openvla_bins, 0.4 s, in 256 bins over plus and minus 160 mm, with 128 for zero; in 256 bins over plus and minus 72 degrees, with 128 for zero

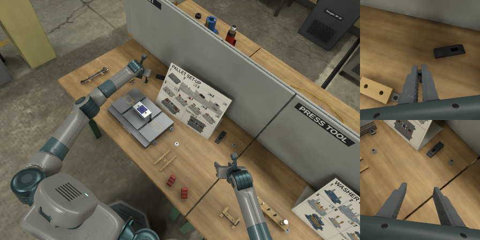R 215 226 1122, -9 -4 100, 99 5 9, 60. L -227 -309 1498, 9 -7 99, 95 31 -6, 8. Base. Camera 1239, 10 -50 -86

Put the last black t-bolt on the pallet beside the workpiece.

128 128 128 128 128 128 119 123 129 88 127 131 134 0 128 128 128
